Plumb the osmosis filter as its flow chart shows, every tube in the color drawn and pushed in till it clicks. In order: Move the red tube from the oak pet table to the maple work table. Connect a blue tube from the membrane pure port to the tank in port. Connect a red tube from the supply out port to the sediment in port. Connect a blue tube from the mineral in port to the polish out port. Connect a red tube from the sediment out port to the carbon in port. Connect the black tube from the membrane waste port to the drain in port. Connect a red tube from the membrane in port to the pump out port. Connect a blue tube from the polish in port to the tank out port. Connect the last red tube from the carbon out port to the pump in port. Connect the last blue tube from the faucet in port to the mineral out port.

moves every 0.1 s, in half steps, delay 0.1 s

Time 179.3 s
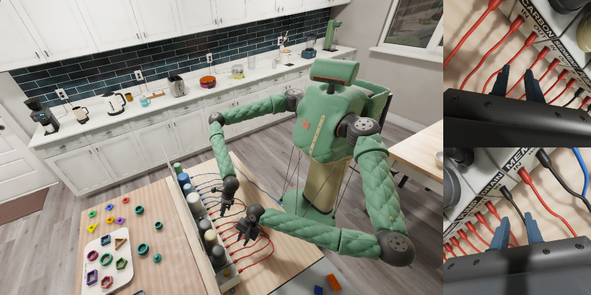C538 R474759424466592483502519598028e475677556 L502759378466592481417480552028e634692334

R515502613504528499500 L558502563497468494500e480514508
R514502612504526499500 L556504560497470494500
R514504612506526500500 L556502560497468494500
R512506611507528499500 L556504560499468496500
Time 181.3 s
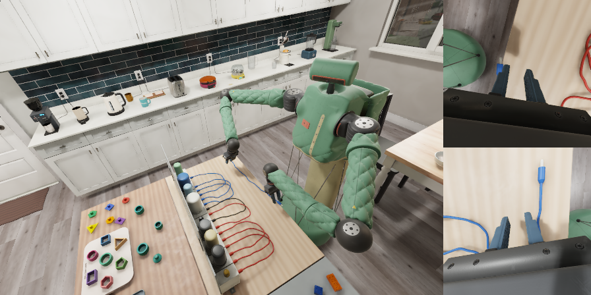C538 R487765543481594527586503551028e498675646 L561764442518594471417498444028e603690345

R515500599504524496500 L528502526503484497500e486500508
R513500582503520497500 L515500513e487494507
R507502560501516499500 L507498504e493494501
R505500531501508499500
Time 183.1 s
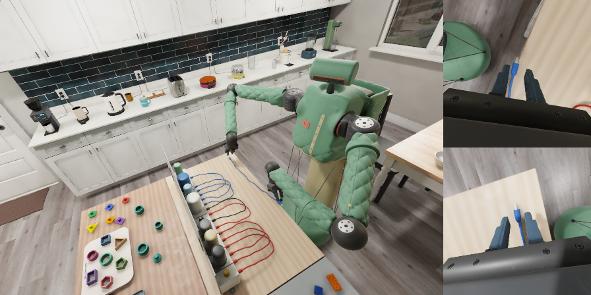C538 R489769559487594531592500539028e509674660 L564769444521594472420500440028e601691347

R499546499 L504548501501506501500
R501544499 L504544501
R503534500 L503536500
R503522500 L501522499
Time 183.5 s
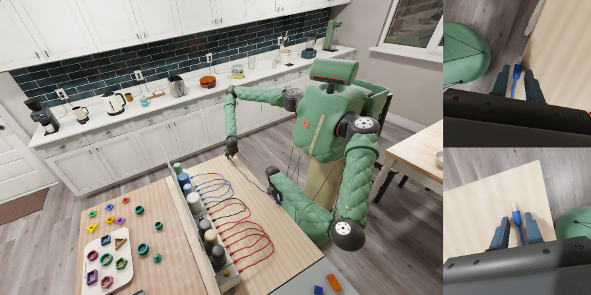C538 R489777559487594531592500539028e507677658 L564777445520594472419500442028e602696348

R503512500 L503512500
L503504500
hold
hold
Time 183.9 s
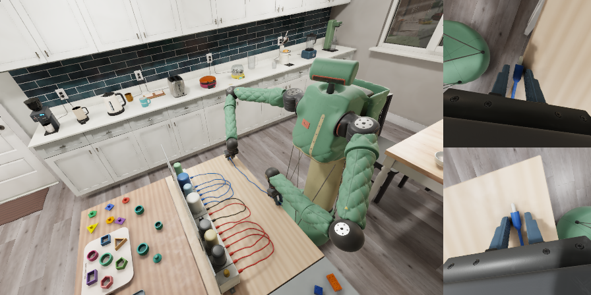C538 R489779559487594531592500539028e507678658 L564779445520594472419500442028e602697348

R501498499501500501472 L503498500500500500472
hold
hold
L501498499
hold
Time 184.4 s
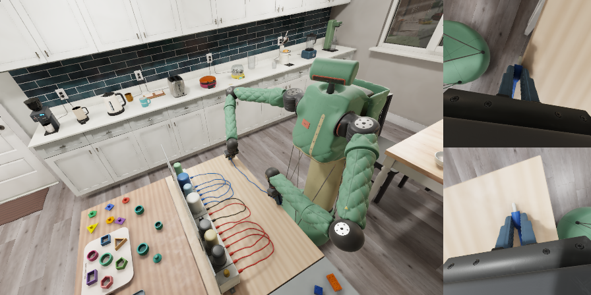C538 R489779559487594532592500539014e507678657 L564779445520594472419500442013e602697348

hold
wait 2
R499486499497496500500 L500486497501504501500
R496472496496490501500 L496472496501510504500
R492450494491484503500 L489452494503518509500
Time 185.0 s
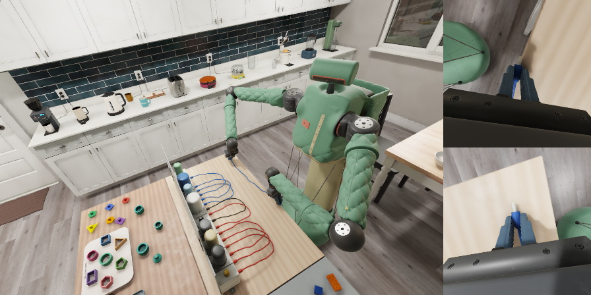C538 R488777559485594530591501542014e508677659 L563776444518594472417499445013e602695347

R483438491489478503500 L479438495504524510500e496450490
R473438490489472503500 L459438495504528510500
R461448485489470503500 L438446496503530511500
R448464484489470503500 L415462499504532510500
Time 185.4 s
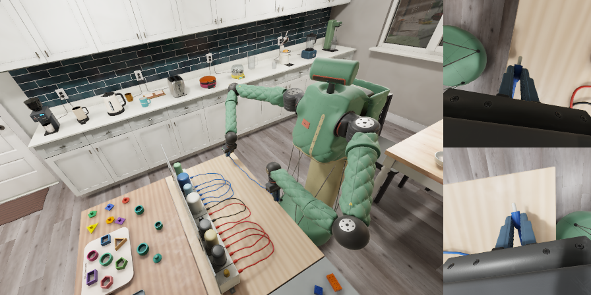C538 R482765557479596519581506558014e513673664 L555765443505596472408494462013e601685346

R442476483489470503500e503488503 L404474501504530510500
R439478483489470503500e499484499 L395476501505530511500
R441478482489470503500e499490499 L397476502505532511500
R442478481489470503500 L398476504507532510500
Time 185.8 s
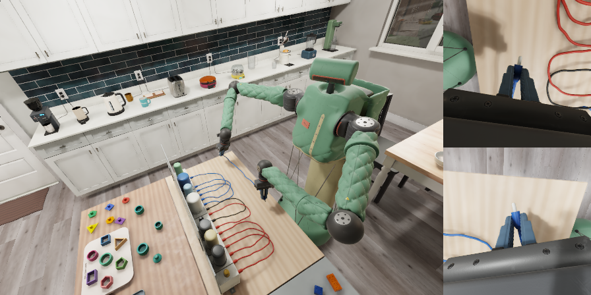C538 R467760552475597504564513575014e514670666 L530759444491597477402488486013e595679348

R441478482489470503500 L397478505507532510500
R442480483489470500500 L399482511507532510500
R442480481489470500500 L402484522505532511500e460488525
R441484476489468500500e482498481 L402490536505532511500
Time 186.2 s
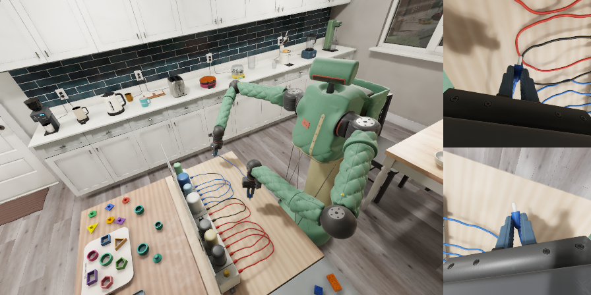C538 R456757549475597493549519585014e515669667 L511756446481597483402482506013e588675352

R444488471490470501500e478496480 L407498548504530510500
R448490464490470504500e471496470 L410500554501530510500
R453494460490470504500e469502468 L411502558501530510500
R454496455491472506500 L414502558500530511500
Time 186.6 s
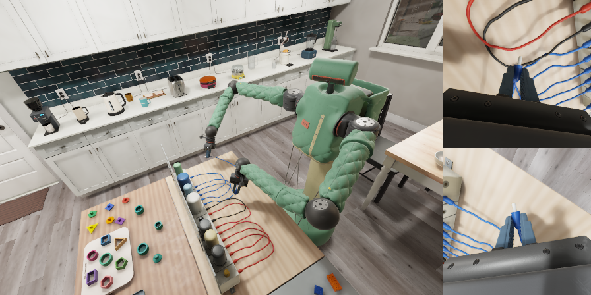C538 R444756542477595480528526592014e511668663 L491757457472595490407476527013e577675361

R454498455491472506500 L413504559498530510500
R454502455491472506500 L413502559498528510500
R454506458491472506500 L413504559500528511500
R455508457493472507500 L414504558501528513500
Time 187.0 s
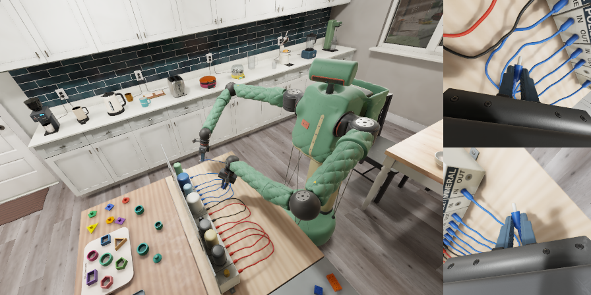C538 R433758532479593469506533594014e505670656 L470758471463593496418469548013e565677373

R453506454491472508500 L411504558501530513500
R454508455490474507500 L411502558500530511500
R457510458490474507500 L411502558501528510500
R465512464490474507500 L413502559503528511500e453520573
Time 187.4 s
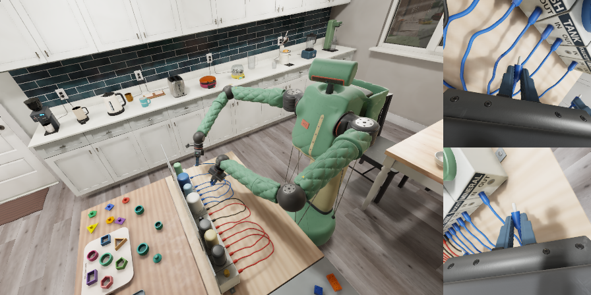C538 R424760524482590460488538592014e499673649 L453759482457590504430464562013e556679385

R474516467490474507500 L411504558504528513500e458518571
R482520470489476508500 L418508551504528513500e461528571
R489522474489478508500 L431516541504526510500
R493520479490480507500 L444524529503526511500
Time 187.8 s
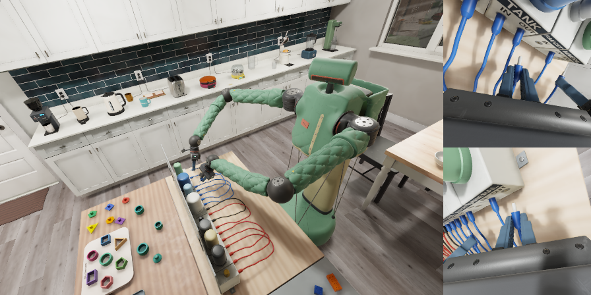C538 R418766517486585449468545583014e497676644 L433763494452586517450457575013e549683397

R497516483493482504500 L459528518503522511500
R499508490496488501500 L474526508504516510500
R501502496 L486518505503512506500
R503498497
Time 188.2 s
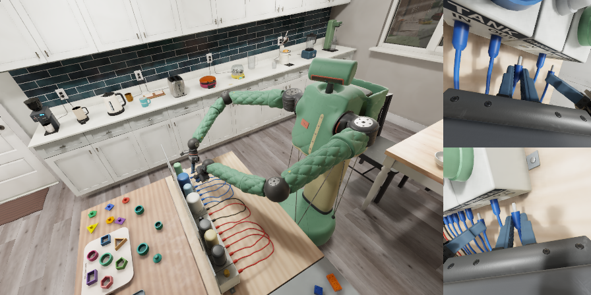C538 R418768515489583446461547580014e496679642 L427768495449583523460453579013e548688401

R504496499499500501500 L501500501
hold
R503496500500500500500
hold
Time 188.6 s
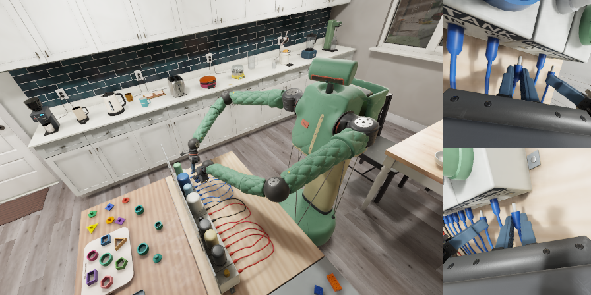C538 R418768515488583445461547579014e496679642 L427768496449583524461453579013e548688401

R500496497 L500496497
R496496496 L497494494501500501500
R492494494 L492494494
R489494491501500499500 L487496490
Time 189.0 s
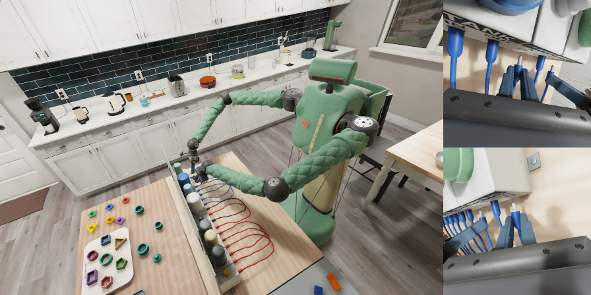C538 R416768515489583445461547579014e495680641 L426768495449583524461453579013e548689401

R486494488 L485496490
R483496488 L485496490
R482496490 L483496491
R480496491 L483496488499498501500
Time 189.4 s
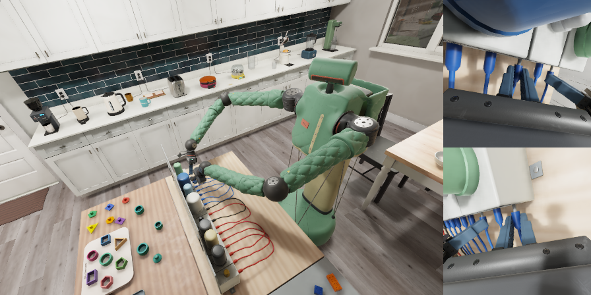C538 R413768512490583446461547579014e493680637 L422768493449582524461453579013e547689403

R480496491 L483496488
R482496493e484508469 L483496488
R482496493 L482496487
R478496491 L478496485
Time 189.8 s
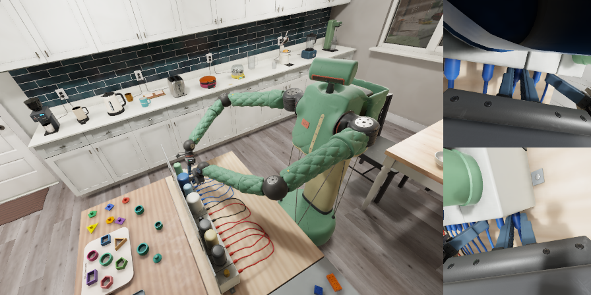C538 R411768512491584446461547579014e492681635 L421768493450583525461453579013e546690405

hold
R478496491499502504500
hold
hold
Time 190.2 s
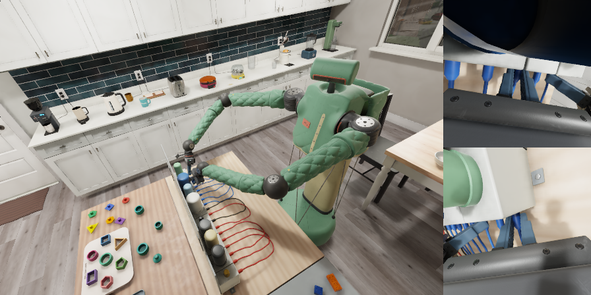C538 R411768512492584446461547579014e491681633 L421768493451584525461453579013e546690406

R493496498 L494496494
R504496504 L507496502
L508496500
L506496497
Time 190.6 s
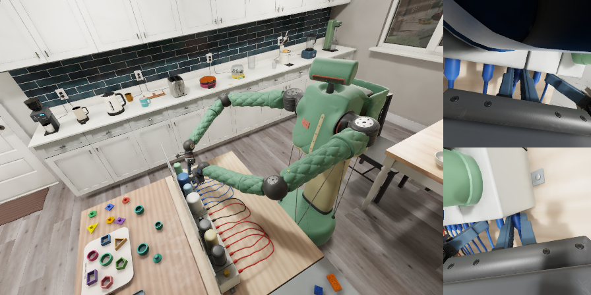C538 R411768512491583446461547579014e492681635 L421768493449582524461453579013e546689404

R500494500 L504496496
hold
hold
R501494501500502503510 L504496499500500500510
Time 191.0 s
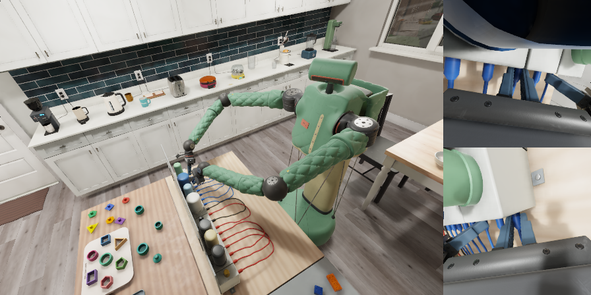C538 R411768512491583446461547579014e492681636 L421768493449582524461453579013e546689404

hold
hold
L504496499
R503492500500500503477 L506492497499498501477
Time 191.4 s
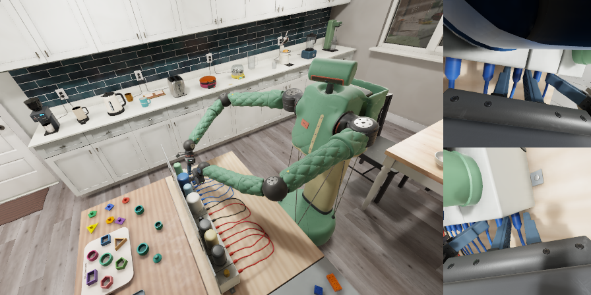C538 R411768512490583446461547579024e492680636 L421768492449583524461453579023e547689404

R503488503 L507486496497498500500
R504478510503502503500 L513476493494500500500
R502464520506502506500 L519464485492500500500
R502448528508502509515 L527448476489498500515
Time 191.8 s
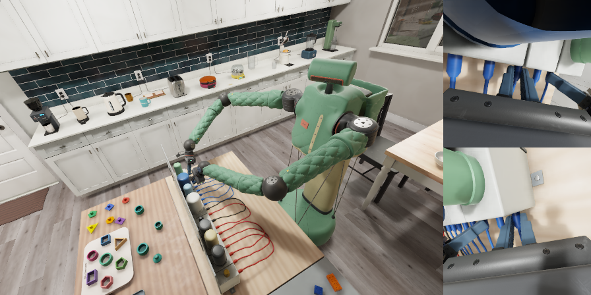C538 R411767512488584447460545580014e493679637 L421767492449583521461456581014e546686403

R505432534510504513500 L537434464487496498500
R515420530508504514500 L550442451487496498500
R534450503510502510500e494480494 L558462447489498500500
R534480475511502509500 L556482426487498498500
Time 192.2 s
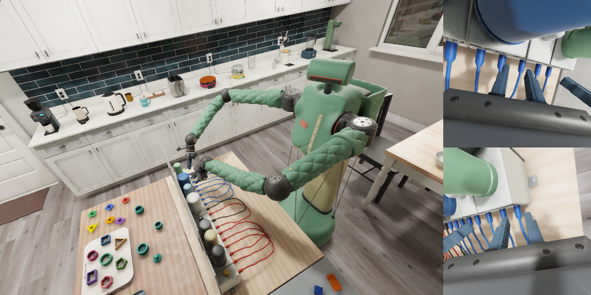C538 R415755517480586452459537583029e496672643 L431755484448585513459463583028e550676393

R529492461510502507500 L554496412489498497500e532478447
R533498462508502509500 L555496410489500497500e538476444
R540490467508502509500e489500480 L562488415489500497500e542476440
R550478466507502510500e488504479 L571480415489498497500
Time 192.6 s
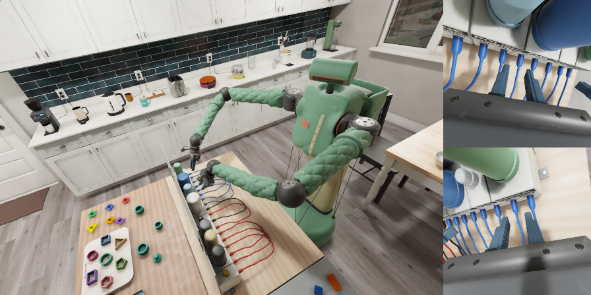C538 R422754508473587459458527586029e493669640 L444754463450586504458471586028e560670379

R553480466508502509500e486508477 L575482414487498498500
R547474463510500510500e482498470 L571478412489500500500
R546482464510500510500e479496464 L569484411490500498500
R543486464508500509500 L568486409490498498500
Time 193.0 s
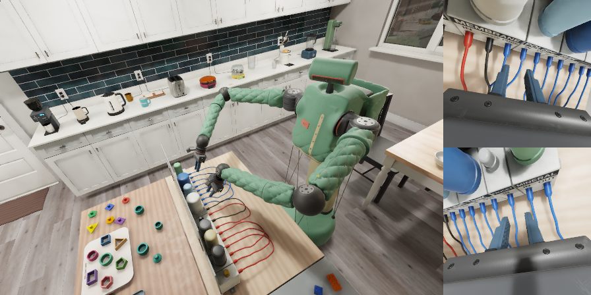C538 R432750501466587465457519588029e491669636 L459751445450587497457478588028e572664365

R545486463508500509500 L569486411489498497500
R546484464508502509540 L568484412487498498500
R546482467507502510540 L568484415487500498500
R546482464507500510540 L571484412487500498540
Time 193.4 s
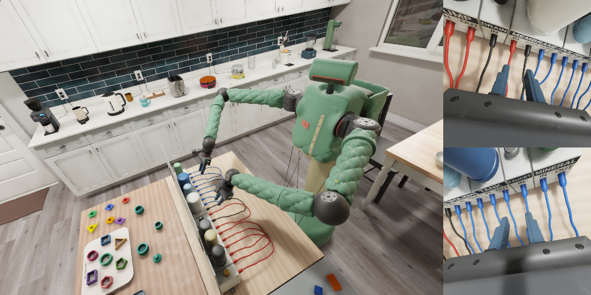C538 R440748494461587469457512589052e488668631 L471748428451587490457486589028e587659352

R546482464508500509540 L568482412490500498540e563478459
R544482465508500509540 L568484412490498498540e569482459
R543482464507500510500 L569484411489498500540e573484460
R539490471508500509500 L569490414489500497540
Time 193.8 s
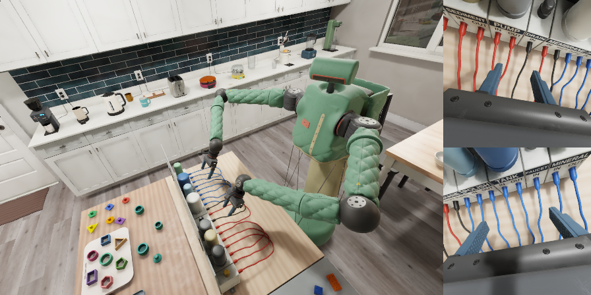C538 R449745487455586474456504590110e485668624 L486746410452586483456493589068e604655343

R527484476506500506500e484494460 L562480418490500498540
R519492488503500503500e489496472 L554488432490500498540
Re493502481 L539490451493500498540
L523494472496500499533
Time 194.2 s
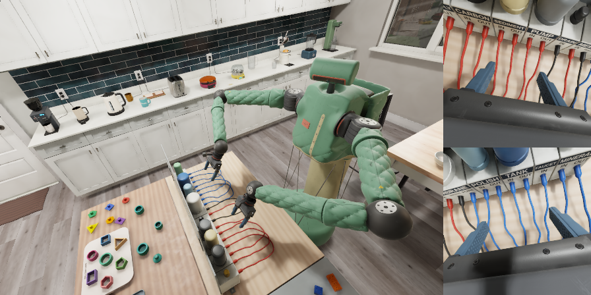C538 R453743483453585477456500590110e483667620 L497743394452585477456499590108e617651337

R501500501
hold
hold
hold
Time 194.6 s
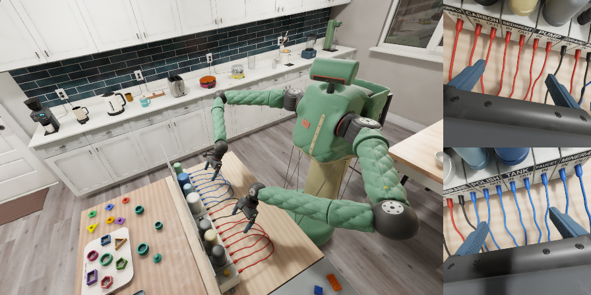C538 R453743483453585477456500590110e483667619 L497743394453585477456500590110e619651336

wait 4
R501498501 L501498501
hold
hold
hold
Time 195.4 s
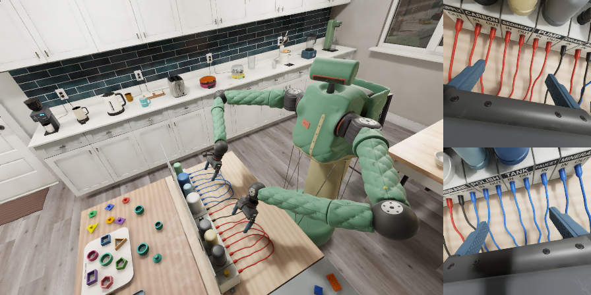C538 R453743483453585477456500590110e483667620 L497743394453585477456500590110e619651336

hold
hold
hold
hold
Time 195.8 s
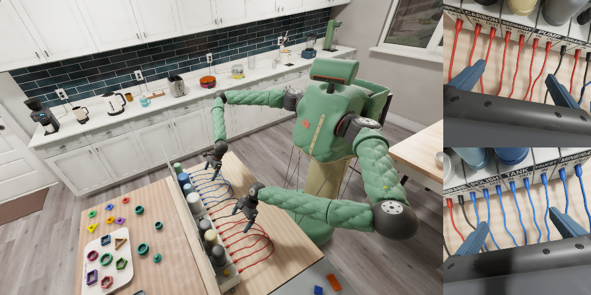C538 R453743484453585477456500590110e483667620 L497743394453585477456500590110e619651336

hold
hold
hold
hold
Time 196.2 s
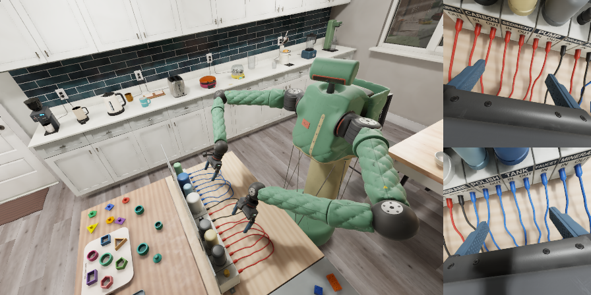C538 R453743484453585477456500590110e483667620 L497743394453585477456500590110e619651336

done
